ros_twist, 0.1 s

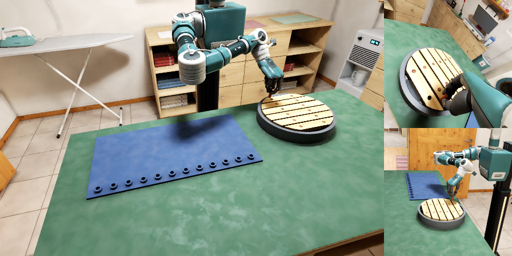R 370 144 116, 0 -1 -100, 91 41 0, 4, tips 15 36 124, 23 58 125, 7 54 125, -10 41 61, -22 40 55. Base. Camera 1127 -379 586, -78 17 -61, 24 97 -4

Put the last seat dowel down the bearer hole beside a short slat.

twist: {linear: {x: -0.034, y: 0.064, z: -0.030}, angular: {x: 0.03, y: -0.01, z: 0.05}}
gripper: {position: 0.000}
thumb: {thumb_x: 0.000, thumb_y: 0.000, thumb_z: 0.000}
index: {index_x: 0.000, index_y: 0.000, index_z: 0.000}
middle: {middle_x: 0.000, middle_y: 0.000, middle_z: 0.000}
ring: {ring_x: 0.000, ring_y: 0.000, ring_z: 0.000}
little: {little_x: 0.000, little_y: 0.000, little_z: 0.000}
cmd_vel: {linear: {x: 0.000, y: 0.000}, angular: {z: 0.00}}
